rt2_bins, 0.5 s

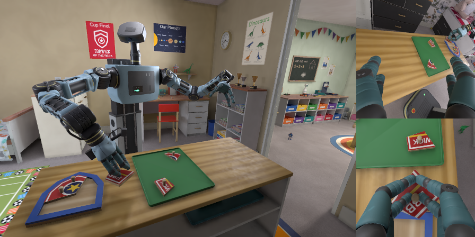R 523 -381 892, 21 44 -87, 91 -41 1, 0, tips 19 -6 130, 19 7 130, -19 12 131, -19 -13 131. L 532 266 1072, 37 -76 -53, -65 -62 44, 112, tips 19 66 131, 19 -66 131, -19 -66 131, -19 66 131. Base. Camera 1009 -627 1241, -65 70 -30, 73 68 3

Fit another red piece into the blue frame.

0 101 89 119 128 128 203 255 128 128 128 128 128 128 128 128 128 128 128 128 128 128 128 128 128 128 0 128 128 128 128 128 128 128 128 128 128 128 128 128 128 128
